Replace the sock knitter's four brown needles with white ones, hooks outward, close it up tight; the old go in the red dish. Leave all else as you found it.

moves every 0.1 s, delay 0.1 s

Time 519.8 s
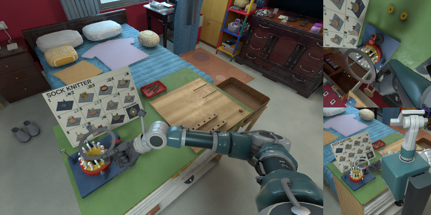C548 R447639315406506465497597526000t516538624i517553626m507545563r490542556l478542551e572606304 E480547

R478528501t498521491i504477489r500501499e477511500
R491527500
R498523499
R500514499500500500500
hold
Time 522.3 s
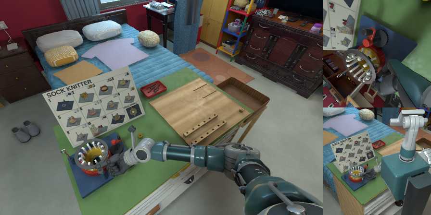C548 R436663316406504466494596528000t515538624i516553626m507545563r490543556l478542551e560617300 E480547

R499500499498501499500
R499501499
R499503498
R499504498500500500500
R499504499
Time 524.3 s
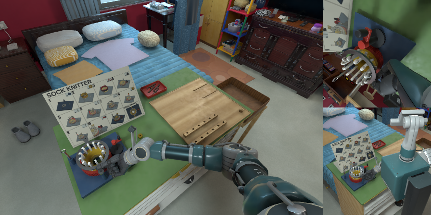C548 R436665316406505466498598522000t515538624i516553626m507545563r490543556l478542551e558617301 E480547

R499500498499500499500
R500500499499500499500
R500500499499500499500
R499500499499500499500
R499499499499500499500
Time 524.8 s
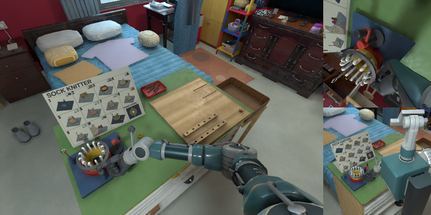C548 R436665316406506466499598519000t515538624i516553626m507545563r490543556l478542551e557617301 E480547

hold
hold
hold
R500502499
R500504499
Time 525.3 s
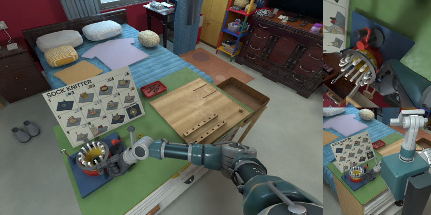C548 R436665316406506466500598518000t515538624i516553626m507545563r490543556l478542551e557617301 E480547

R499505499
R499505499
R499505498
R499505498
hold
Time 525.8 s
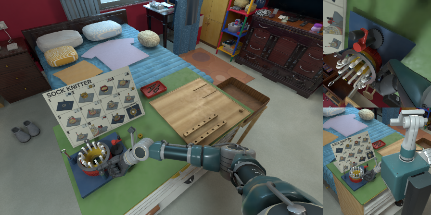C548 R436668316406506466500598518000t515538624i516553626m507545563r490543556l478542551e556618301 E480547

hold
hold
R500499499500500500500t499516494i503482492
Rt500505498i501494498
R499498499t500499500i499500500
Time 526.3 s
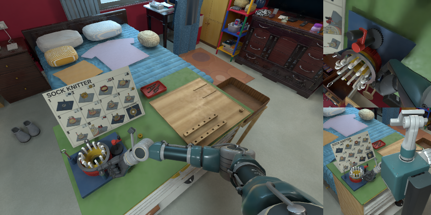C547 R436669316406506466500598518000t515538624i519553626m507545563r490543556l478542551e556618300 E480547

R499498499t500499500i498501500
Rt499498500i499502500
Rt500498500i500502499
Rt500496500i499505499m500500502r500499501l500499501
Rt500497500i499506499m500501504r500499502
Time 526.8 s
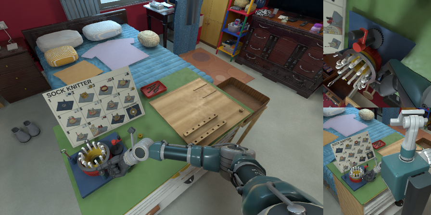C547 R436668316406506466500598518002t515534624i516557626m507545563r490543556l478542551e557618301 E480547

Rt500499500i499506499m500499505r500499505l500499504
Ri500502500m499498507r500499504l500499504
Rr500499507l501499506
R504500499i500499501m500501503
R511499500m500500502r500499505l501499504e510495502
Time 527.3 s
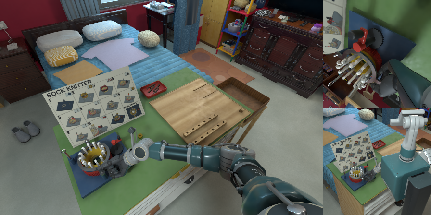C547 R436668316406506466500598518004t515533624i516562625m506543571r490541562l478540556e557618301 E480547

R517499501t500499500m500500502l500500502
R519498501m500500502
R518498500m500500502l500500501
R517499500
R513499500
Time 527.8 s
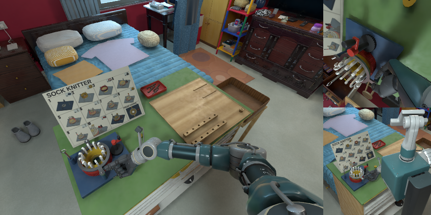C547 R446668317406506467500598518005t515532624i516561626m506544574r490540566l479539560e565615300 E480547

hold
hold
R499500499
hold
R501498498
R504490493
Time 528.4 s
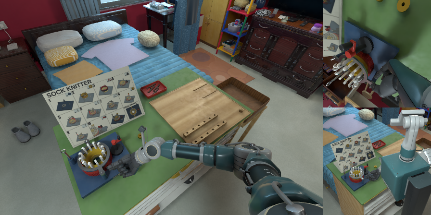C548 R447667317406506466500598518005t515532624i516561626m506544574r490540566l479539560e566615300 E480547

R508480488
R510470484
R510465485
R508461487
R506461490
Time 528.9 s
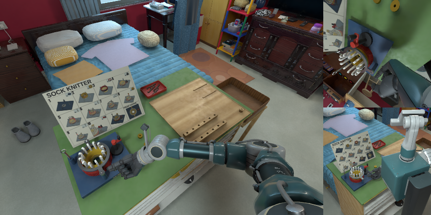C547 R452653311406506467500598518005t515532624i516561626m506544574r490540566l479539560e575610300 E480547

R503467492e510486506
R502475494
R501486497
hold
R499499498
